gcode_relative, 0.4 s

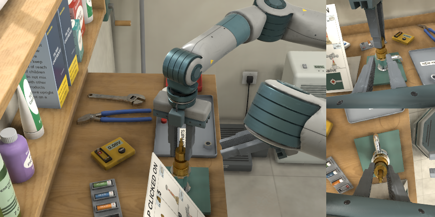R 676 60 991, 0 0 -100, -98 19 0, 29. L 565 45 1010, 90 14 -42, 16 -99 0, 26. Base. Camera 554 853 1775, 16 -76 -62, -98 -20 -1

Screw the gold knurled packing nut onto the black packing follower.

T1 G91 G1 X-0.8 Y0.1 Z-0.2 A-0.4 B-0.3 C-44.8 S0.2
